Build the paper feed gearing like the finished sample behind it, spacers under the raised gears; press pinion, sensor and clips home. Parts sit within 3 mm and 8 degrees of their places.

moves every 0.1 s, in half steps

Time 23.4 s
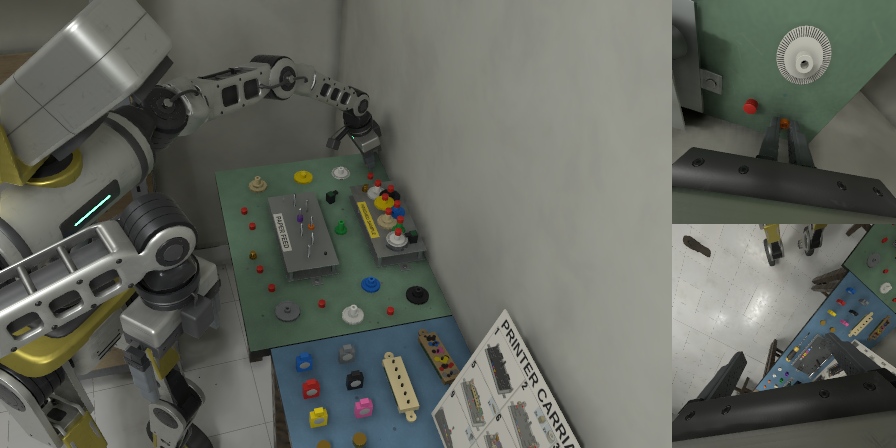C544 R461675367500600500546500589110e401633329 L532781591526596512458500591013e474688543

hold
L498500499500500500495
L500500500500500500504
hold
L500500500
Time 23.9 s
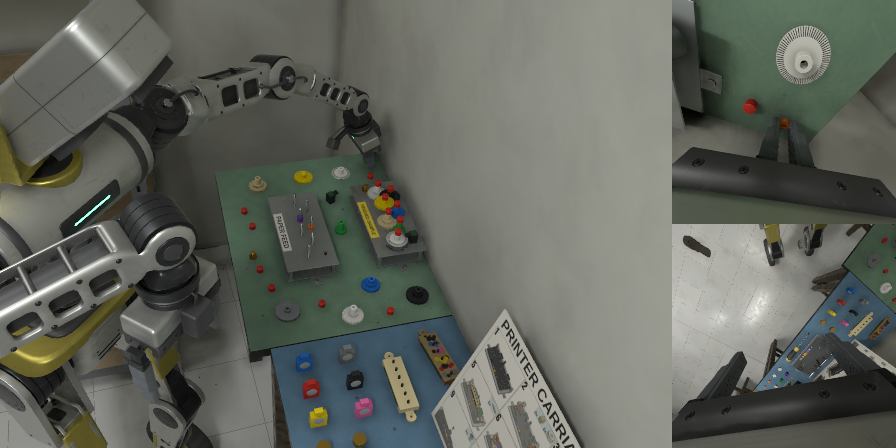C544 R461675367500600500546500589110e401633329 L532781591526596512458500591013e474688543

hold
hold
hold
L499470497500508500500
L496440494500518500500
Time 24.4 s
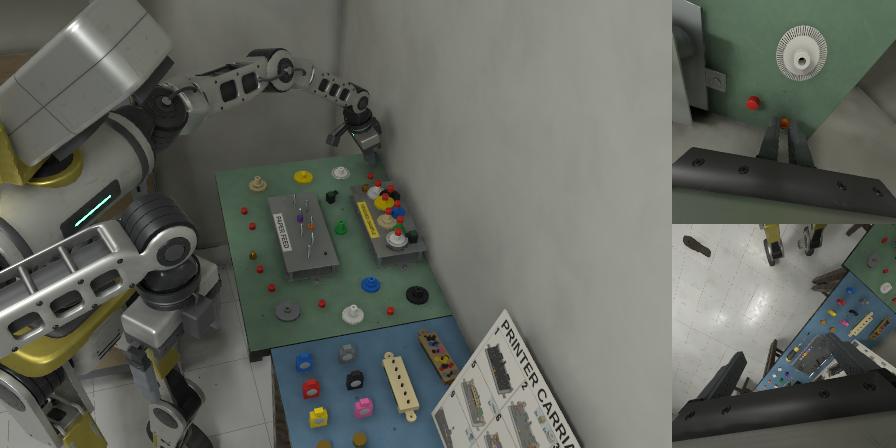C544 R461675367500600500546500589110e401633329 L532776591527596512462500592013e472685545

L484424482498526499500
Re500498500 L476424465498530499500e418438550
L464434448500532500500e414440540
L454444433502534501500e413440531
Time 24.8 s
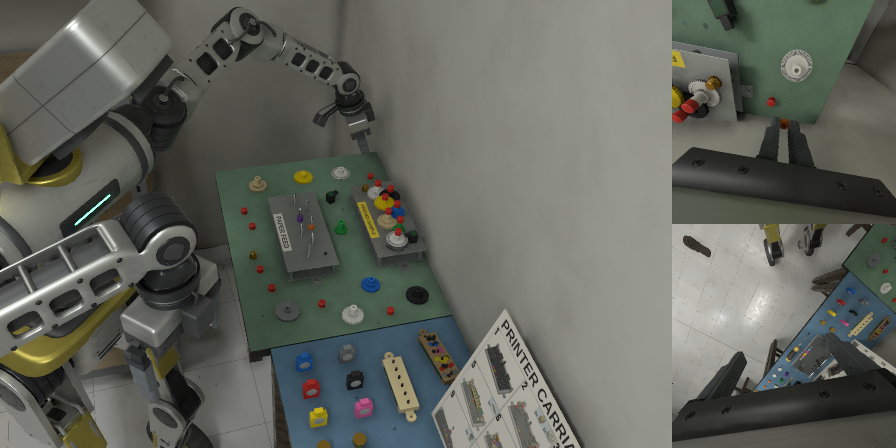C544 R461675367500600500546500589110e401632329 L525761582529596505483500598013e456671555

L446464420500532500500
L442484416499532502500
L440496415499532502500
L440500415499532502500
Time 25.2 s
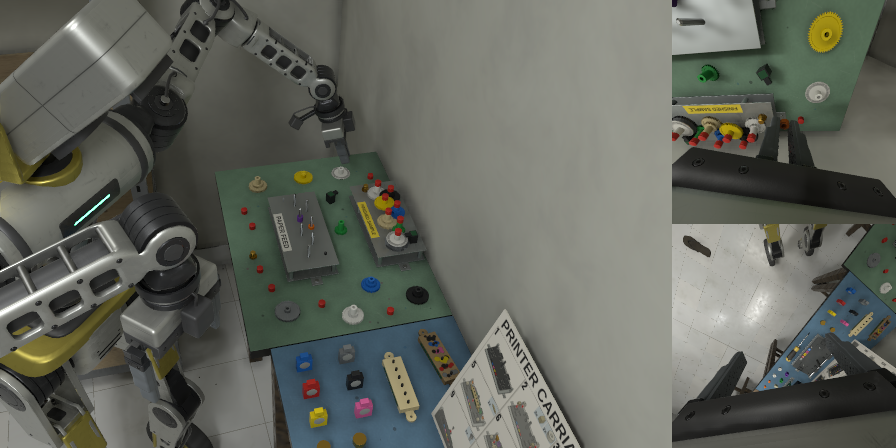C544 R461675367500600500546500589110e401632329 L513757564529596499506499600013e441661558

L440502415497532501500
L440504415497532501500
L439506417500532500500
L439506417500530500500e478478496
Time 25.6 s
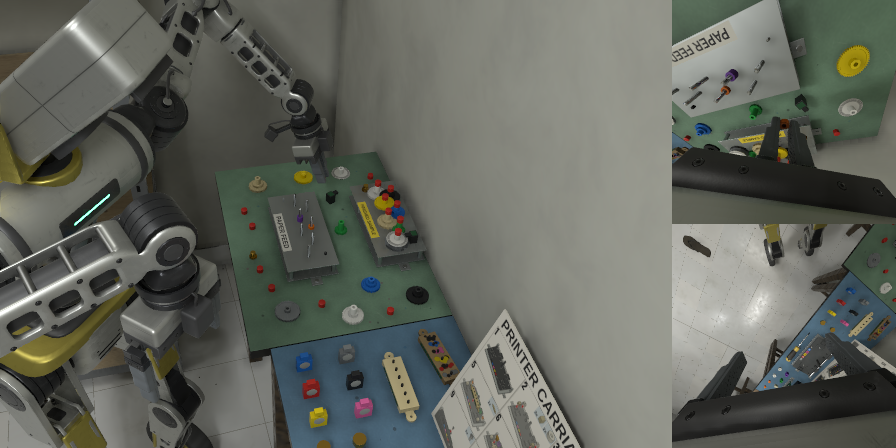C544 R461675367500600500546500589110e401632329 L500758546528596492530499595013e435655557

L448508430499526502500
L462510448497522501500
L478508470
L492504490500504500500
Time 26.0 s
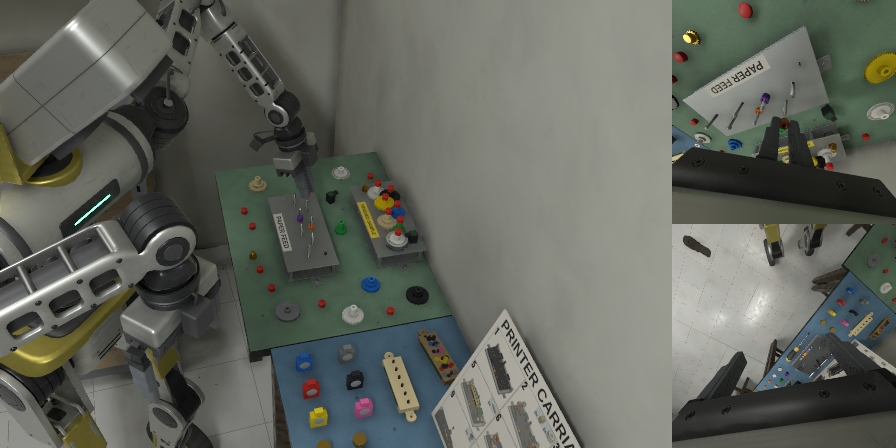C544 R461675367500600500546500589110e401632329 L493760536527596487542500591013e433653557

L498502499
hold
hold
L500510500
L500520500
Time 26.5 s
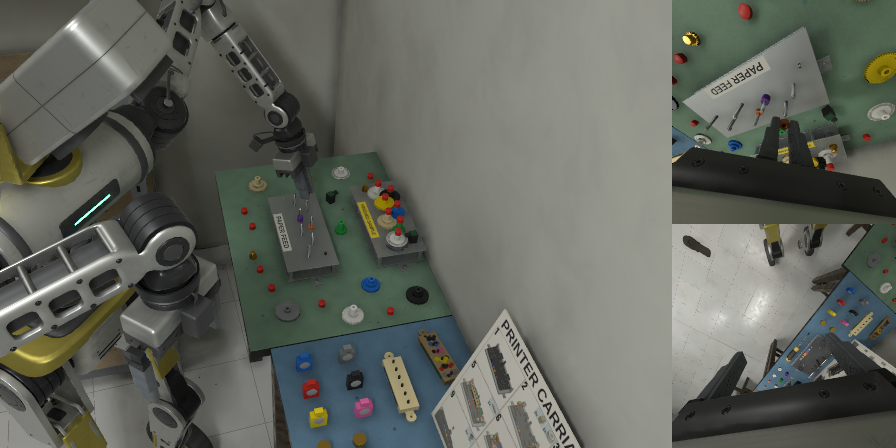C544 R460675367500600500546500589110e401632329 L493760536527596488542500591013e434653557

L502528501
L502532501
L500538500
L500544500
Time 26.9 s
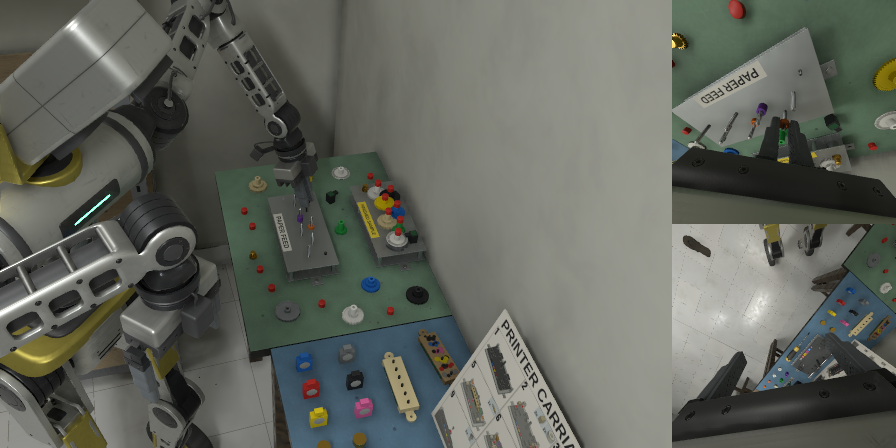C544 R461675367500600500546500589110e401632329 L493768536527596488542500591013e439657557

L500534500
L500516500500500500511
L500504500
hold
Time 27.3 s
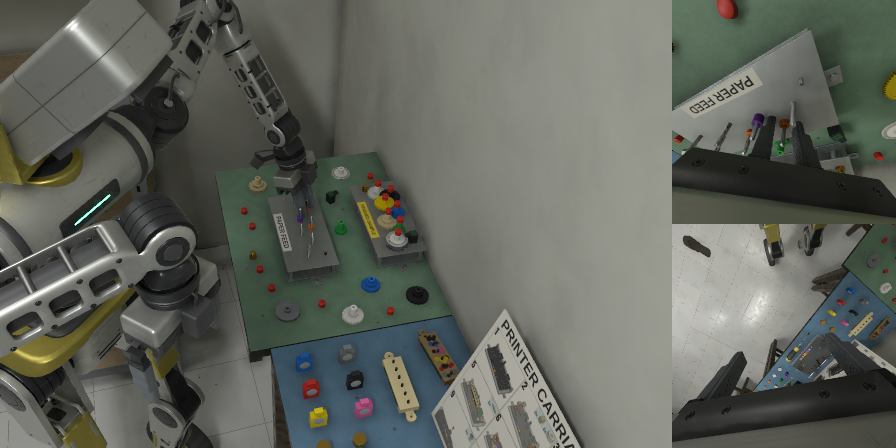C544 R460675367500600500546500589110e401632329 L493772536527596488542500591024e442659557

hold
hold
hold
L500472500501498503500
L507450499502496505500
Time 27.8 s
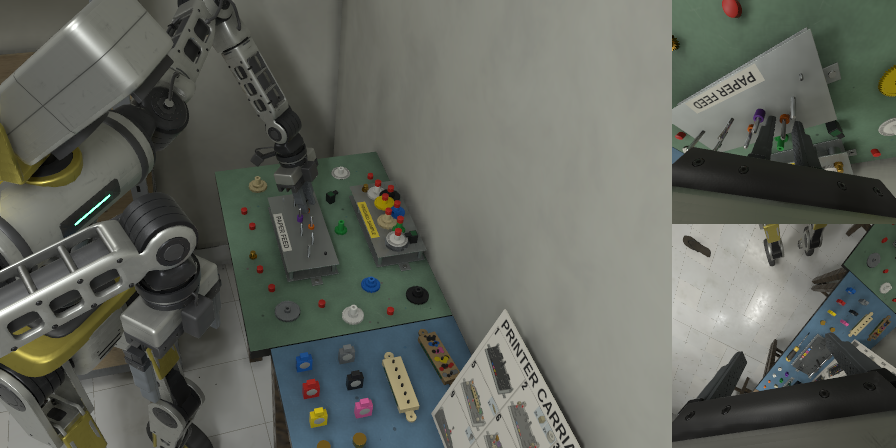C544 R461675367500600500546500589110e401632329 L494768536526596488541500591024e441658557

L531458490505492513500
L559480481508488521500
L574496477511484525500
L573506476510482527500
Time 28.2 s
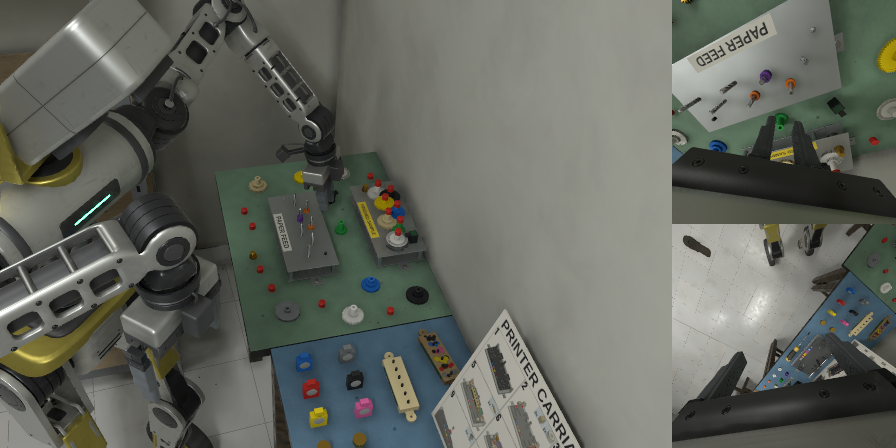C544 R461675367500600500546500589110e401632329 L506765532511599496532500595024e448661556

L557516482507486523500
L539524487505490518500
L519518493505494509500
hold
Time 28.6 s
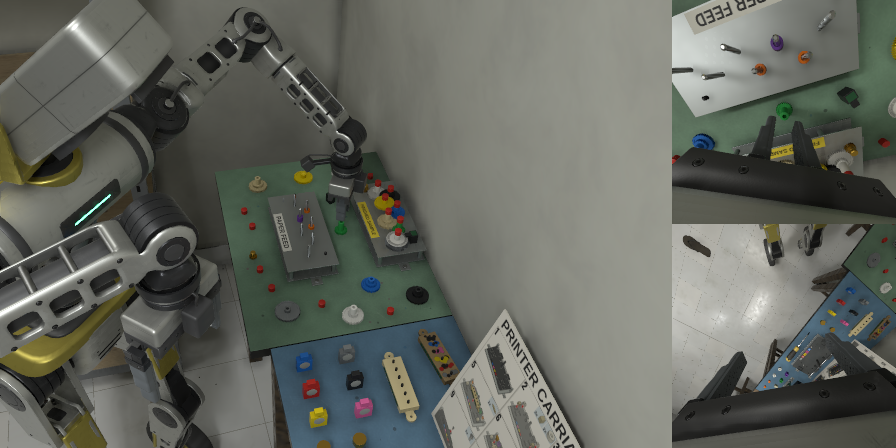C544 R461675367500600500546500589110e401632329 L513768530500600500526500597024e460671553

hold
L499500502500500500500
hold
L500512500
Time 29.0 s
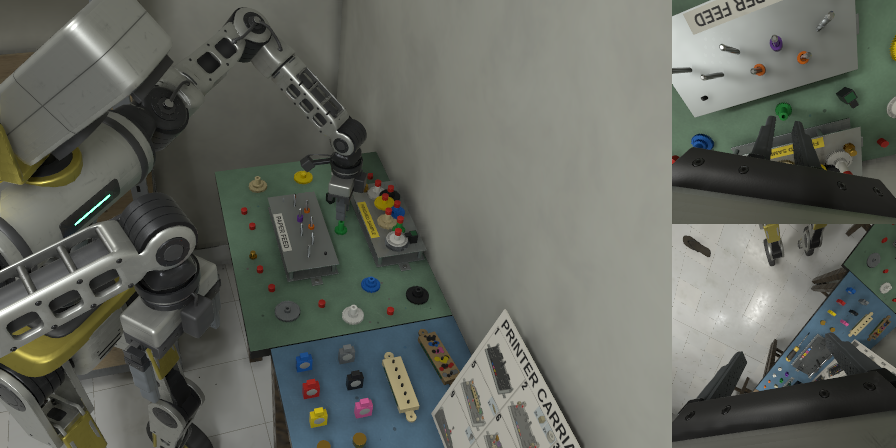C544 R461675367500600500546500589110e401632329 L513768530500600500526500597024e460671553

L498530499
L498538499
L500532500
L500522500
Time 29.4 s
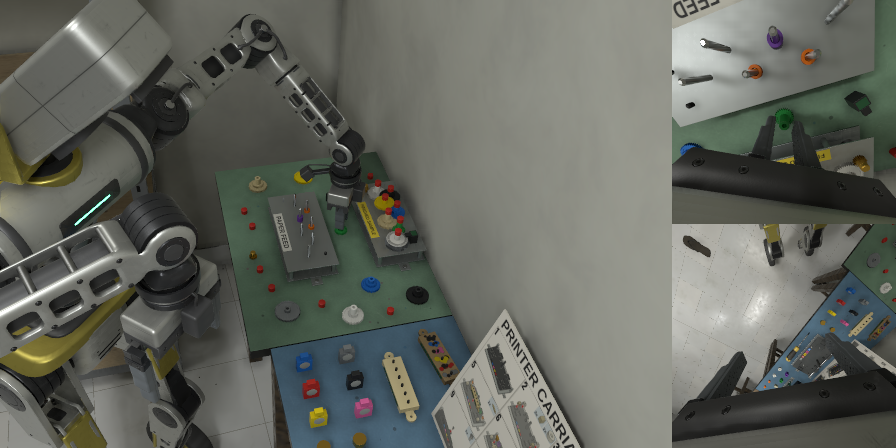C544 R461675367500600500546500589110e401632329 L513776530500600500526500597024e463673552

L500512500
L500506500
hold
hold
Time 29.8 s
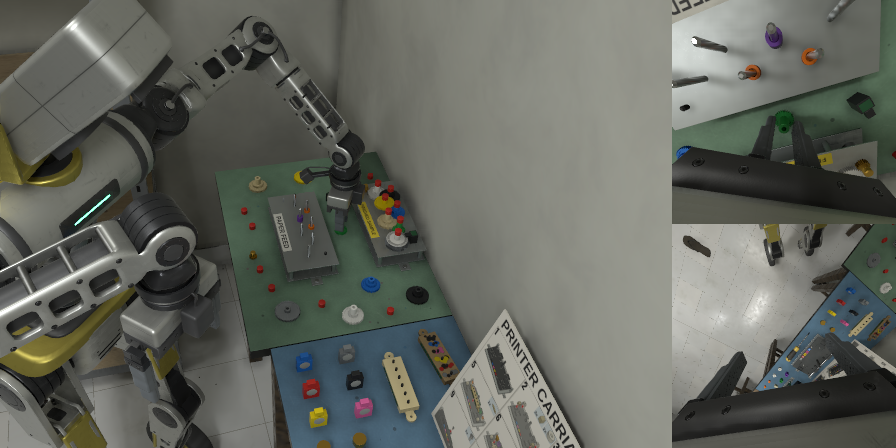C544 R461675367500600500546500589110e401632329 L513777530500600500526500597024e463674551

L502500501500500500485
hold
hold
hold
hold
L500500500500500500495
L500500500500500500504
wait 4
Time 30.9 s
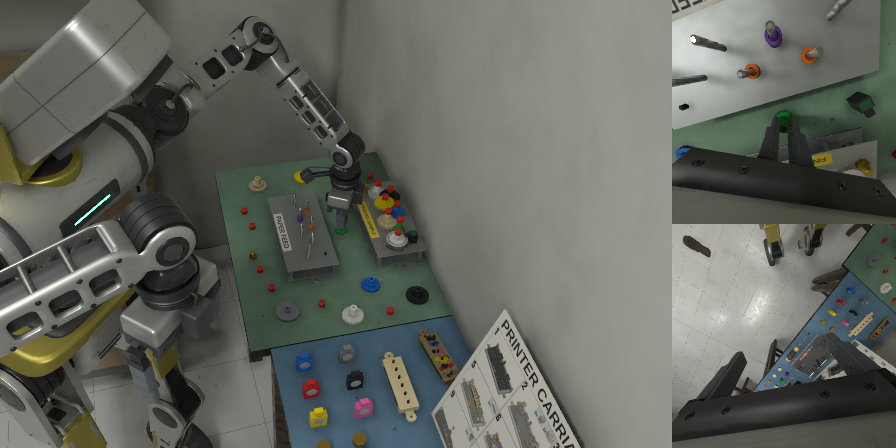C544 R461675367500600500546500589110e401632329 L513777530500600500526500597013e463674551

L498472499
L497444497
L494424493
L487418485e462474516
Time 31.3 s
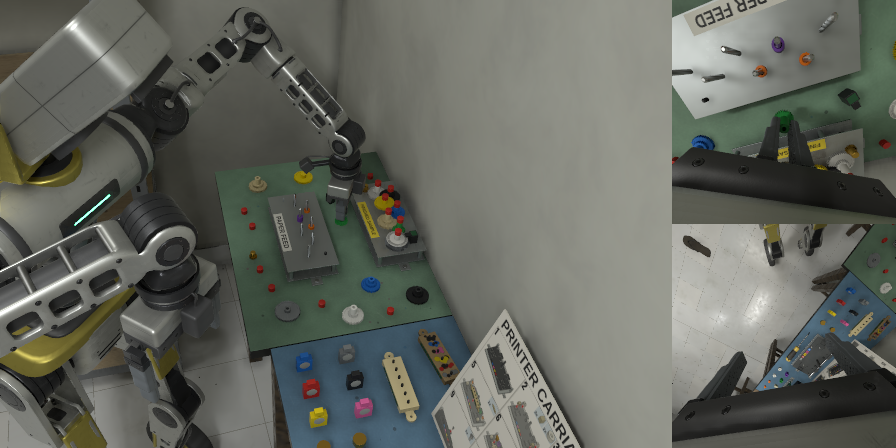C544 R460675367500600500546500589110e401632329 L513766529500600500526500597013e459670553

L473426468
L459444450
L451470440
L449492435
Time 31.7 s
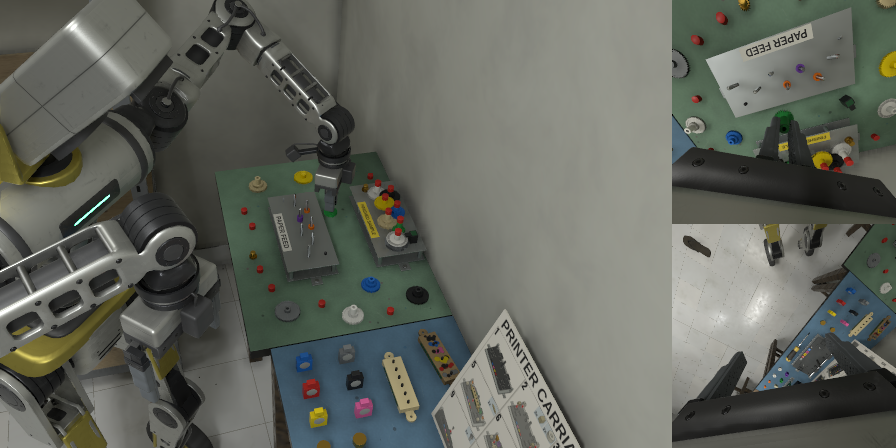C544 R460675367500600500546500589110e401632329 L505754519500600500526500597013e452665556

L453506443
L466512460
L481510478
hold
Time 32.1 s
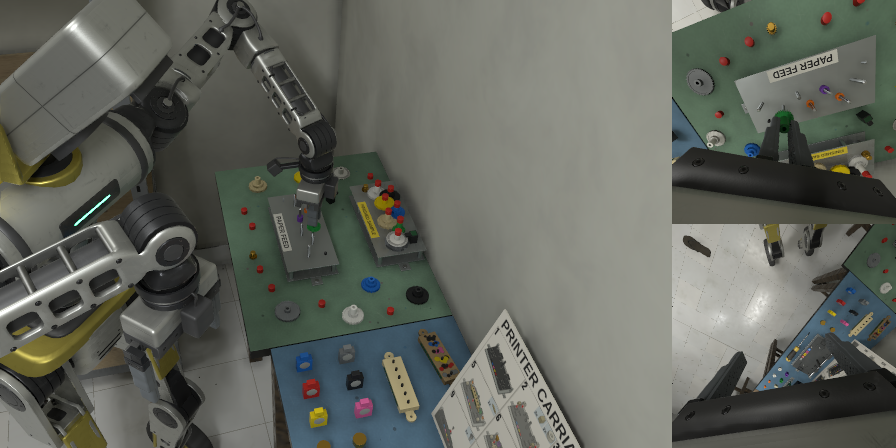C544 R461675367500600500546500589110e401632329 L497756510500600500526500597013e453665555

hold
hold
hold
L500512500
L500522500
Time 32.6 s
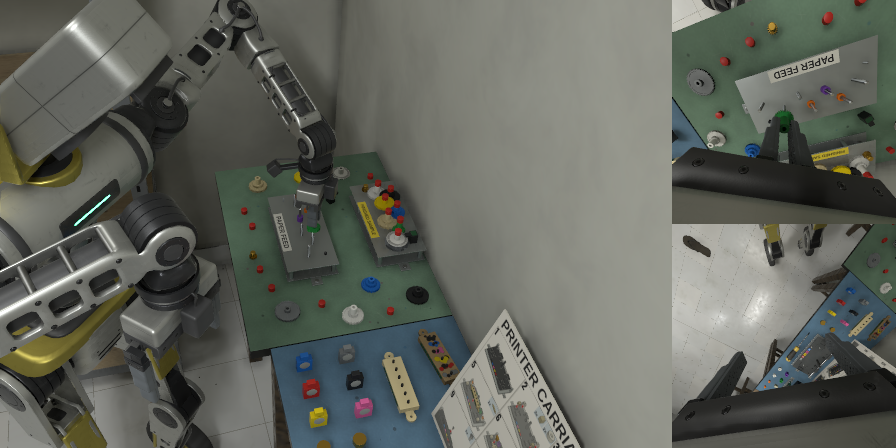C544 R460675367500600500546500589110e401632329 L497757510500600500526500597013e454666555

L500530500
L500534500
L500540500
L500542500
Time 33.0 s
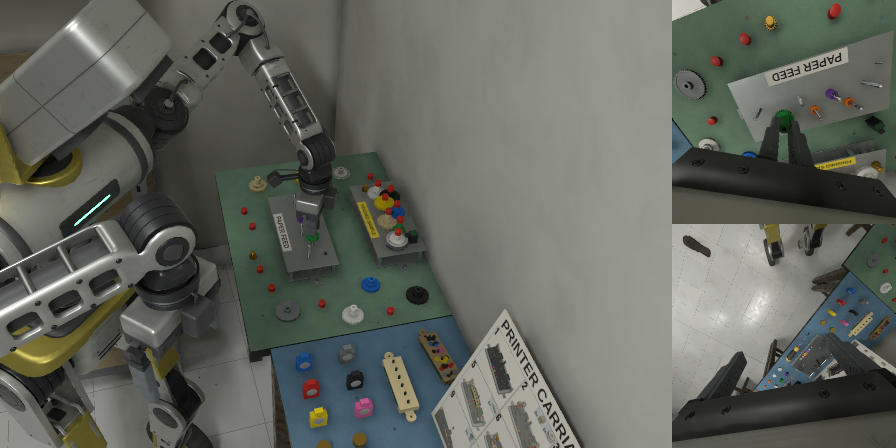C544 R460675367500600500546500589110e401632329 L497764510500600500526500597013e457668554

L500532500
L502516501500500500511
hold
L500500500
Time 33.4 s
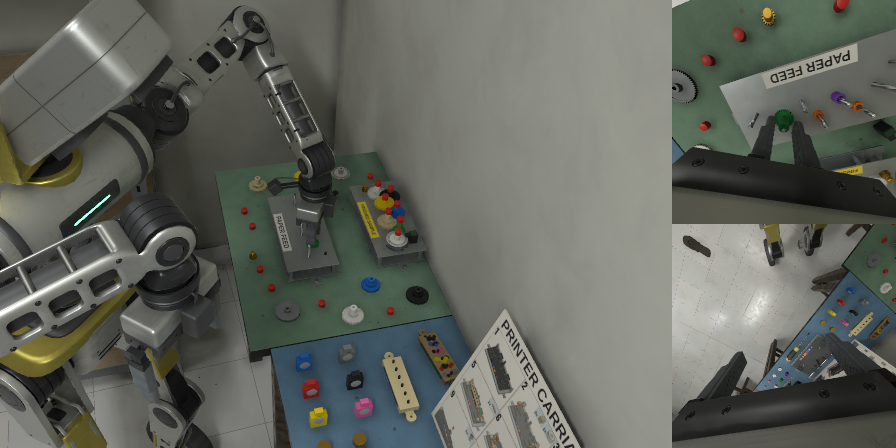C544 R461675367500600500546500589110e401632329 L497768510500600500526500597024e459670553

hold
hold
L500500500
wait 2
L500468500
L498438495
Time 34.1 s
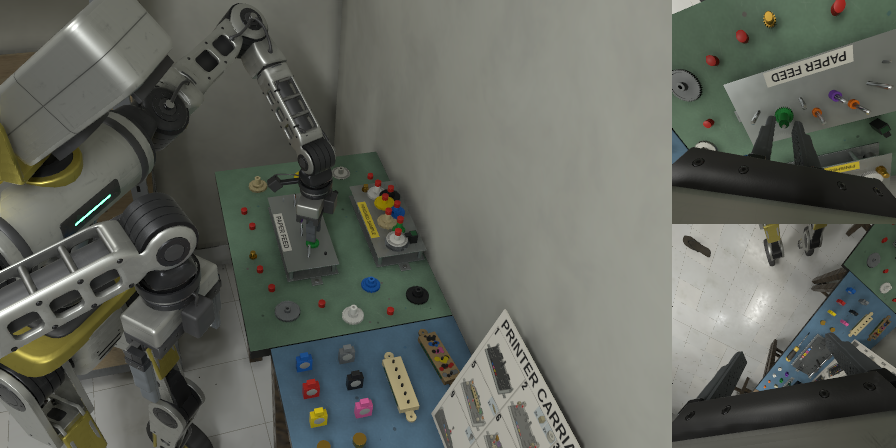C544 R461675367500600500546500589110e401632329 L497764510500600500526500597024e458669554

L489440462
L481460427
L475482407
L473496400
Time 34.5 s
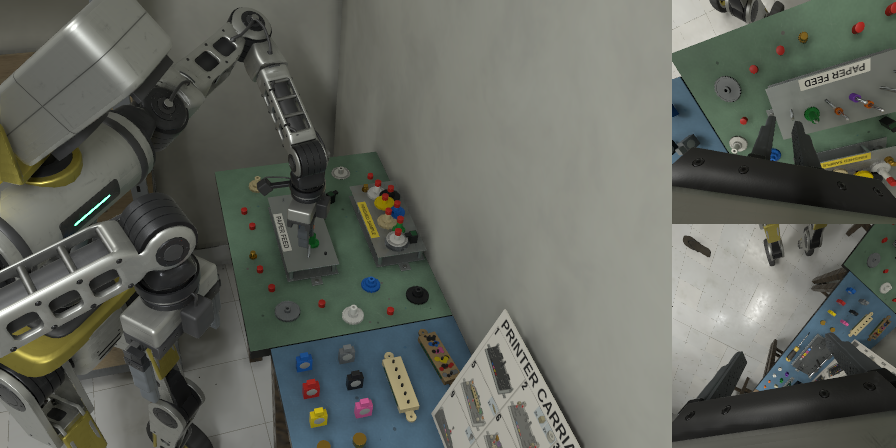C544 R461675367500600500546500589110e401632329 L493756494500600500526500597024e460670553

L472506397
L472516399
L474538409e567564445
L478558424e558562441
